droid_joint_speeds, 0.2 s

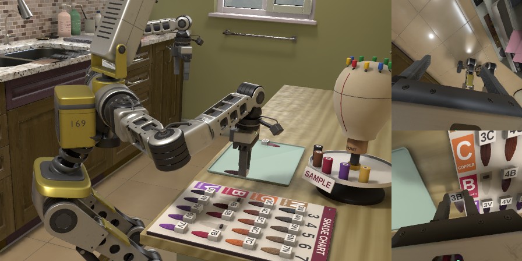R joints 94 87 -74 113 -82 108 67, 337 -412 70, 0 0 -100, -64 -77 0, 29. L joints 148 57 -128 94 119 -102 29, 405 343 180, 0 0 -100, 0 -100 0, 110. Torso joints 224. Base. Camera -238 -1503 568, 35 89 -31, 94 -35 5

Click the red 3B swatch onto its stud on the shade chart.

[-0.07, 0.60, 0.06, -0.11, -0.07, 0.01, -0.72, 1.00, 0.00, 0.00, 0.00, 0.00, 0.00, 0.00, 0.00, 0.00, 0.000, 0.000, 0.000, 0.00]
